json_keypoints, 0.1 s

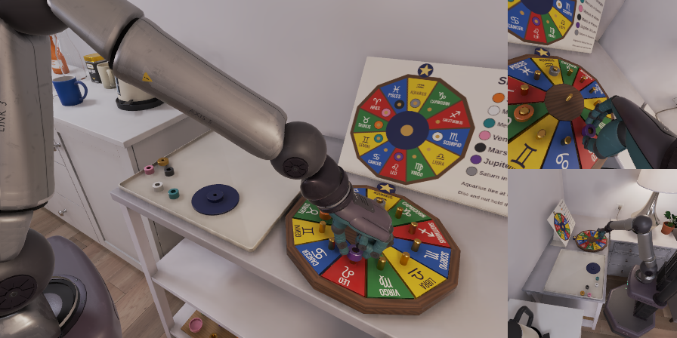R 498 -275 58, 1 1 -100, 71 -71 0, 20, tips 15 29 124, 24 63 126, 6 65 125, -10 41 59, -21 40 54. Base. Camera 133 -420 462, 56 62 -55, 73 -69 -3
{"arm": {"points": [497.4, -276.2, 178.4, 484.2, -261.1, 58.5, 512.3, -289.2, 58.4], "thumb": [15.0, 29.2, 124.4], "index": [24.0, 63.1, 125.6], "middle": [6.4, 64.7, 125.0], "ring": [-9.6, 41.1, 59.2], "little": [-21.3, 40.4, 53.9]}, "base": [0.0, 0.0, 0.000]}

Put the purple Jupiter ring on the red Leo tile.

{"arm": {"points": [496.9, -276.1, 169.9, 488.8, -266.3, 49.9, 506.5, -283.9, 49.8], "thumb": [15.1, 35.2, 123.5], "index": [23.6, 59.7, 124.7], "middle": [6.3, 62.4, 124.8], "ring": [-9.8, 40.7, 59.7], "little": [-21.0, 40.4, 53.8]}, "base": [0.0, 0.1, 0.000]}
